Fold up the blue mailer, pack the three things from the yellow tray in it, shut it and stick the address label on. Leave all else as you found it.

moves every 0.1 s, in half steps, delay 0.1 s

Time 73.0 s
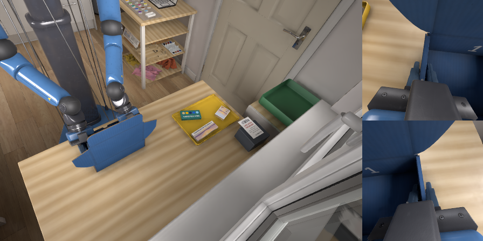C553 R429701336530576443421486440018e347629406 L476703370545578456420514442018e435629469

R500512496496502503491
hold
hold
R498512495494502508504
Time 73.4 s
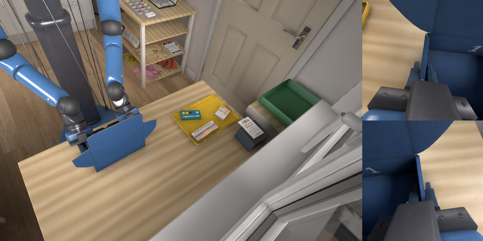C553 R430701336531576444421488440016e346629406 L476703370545578456420514442018e435629469

R498512495493502510510
R497512494492504511505
R497512494490504511500
hold
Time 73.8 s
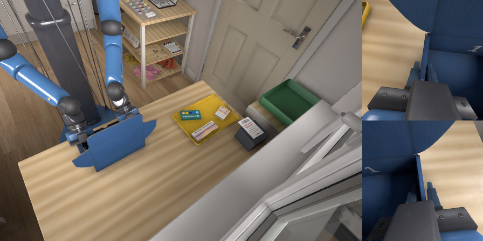C553 R429701336529576442422484440024e347629406 L476703370545578456420514442018e435629469

R498510495494502506500
R498516495
R498522495
R498526495
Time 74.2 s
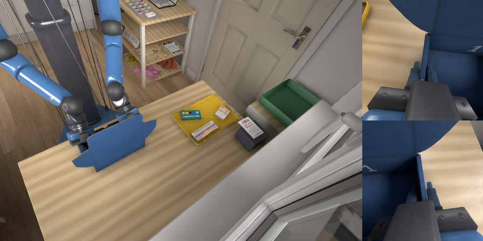C553 R429702336527576441422481440023e348629406 L476703370545578456420514442018e435629469

R498528495
R498530495
R498532495
hold
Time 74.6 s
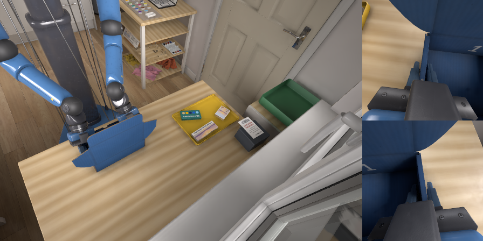C553 R429703336527576441422481440023e348629405 L476703370545578456420514442018e435629469

hold
R497528492
hold
R497526492494504499487 L503510499497500492490
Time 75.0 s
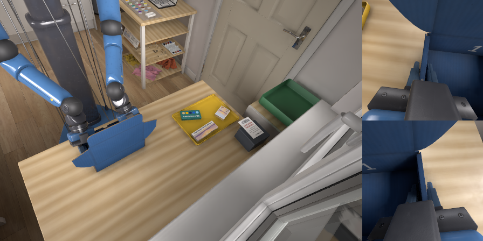C553 R429703336527577442423482439024e349629405 L476703370545578456420514442018e435629469

R498512495496504495500 L503504499
R501500498497504492500 L501498498
R501496498
R507498499493500496500 L505498498
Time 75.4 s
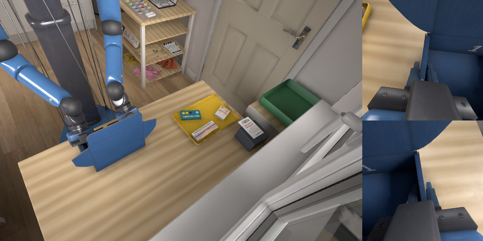C553 R429703337528578444421486440019e348629406 L476702371546577455420514441018e435629470

R523492512 L523494512501500494500
R542488527 L540490528
R559490538 L557492542
R570494548 L568498552506498494500
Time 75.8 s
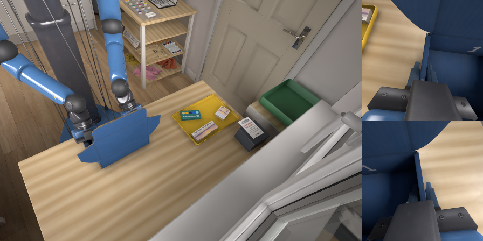C553 R435701341530577443421487441018e348629405 L482701375546576454420512441017e434629473

R574496553 L570500555
R574496553 L572500556
R574496553495498504500 L572500556
R573498550 L570502555
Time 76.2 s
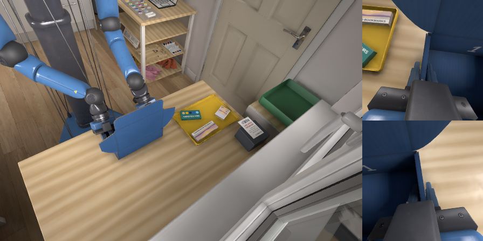C553 R451701352530576443421487440018e358628403 L497700386546575453420511441017e431629477

R561506543 L559510547
R546510533 L545516535
R526508518 L525510520
hold
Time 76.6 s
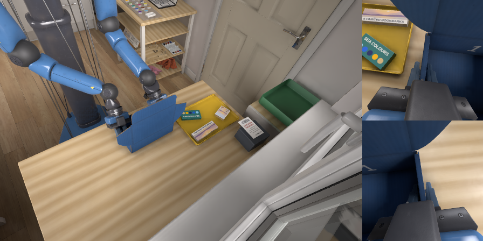C553 R462702361530577444421487440018e370626402 L508702395545576454420512441017e430628476

hold
hold
R504504502493502501522 L504506502505498491523
hold
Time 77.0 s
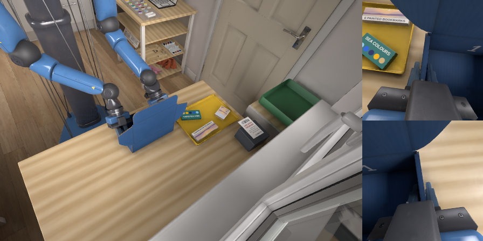C553 R462702361530577444422487439018e371626402 L509702395545577454420512441017e430629475

hold
R503506499492502503500
hold
hold
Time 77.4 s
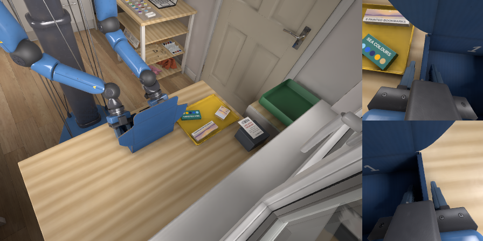C553 R463702361530577443422486439040e372626402 L509702395547576456421514441040e430629475

R492484507497500501500 L493484512
R480446521 L482446526501502498500
R474418527499492506500 L480420530505510498500
R474414527503482511500 L479422527512520502500
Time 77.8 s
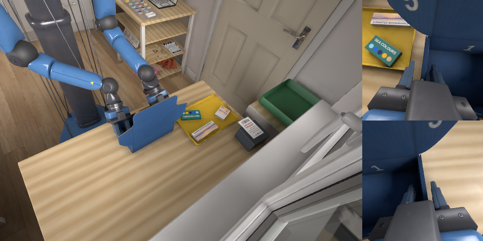C553 R461695364530577443423484438040e368627403 L507695399547577457420516442040e426628479

R477428517506474514500 L485436524516528504500
R478450504507470517500 L492454523519530503500
R478466495509470518497 L500470522519530503503
R473476490509472518500 L502480526518530505500
